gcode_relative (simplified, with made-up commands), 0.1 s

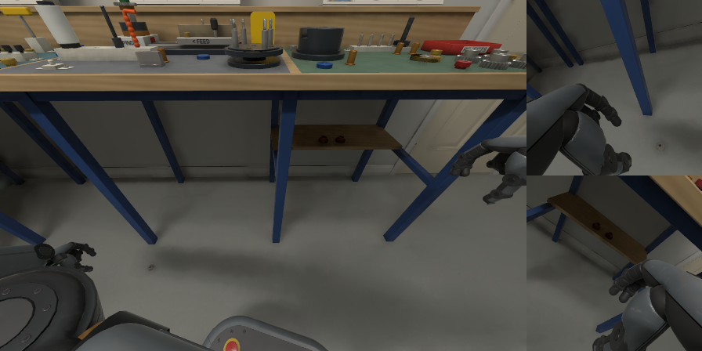R 500 -340 695, 0 0 -100, 99 17 0, 62, tips 17 7 124, 27 86 125, 6 86 125, -13 40 67. L 216 663 332, 16 -17 -97, -64 -77 4, 23, tips 17 -19 123, 26 -73 125, 6 -44 75, -13 -40 67. Base. Head 15 42. Camera 131 22 952, 72 19 -67, 26 -97 0

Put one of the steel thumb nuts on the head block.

T1 G91 G1 X0.0 Y-0.2 Z-1.7 A0.0 B0.0 C0.0 S62.5
T2 G91 G1 X0.0 Y0.3 Z-2.6 A0.0 B0.0 C0.0 S23.3
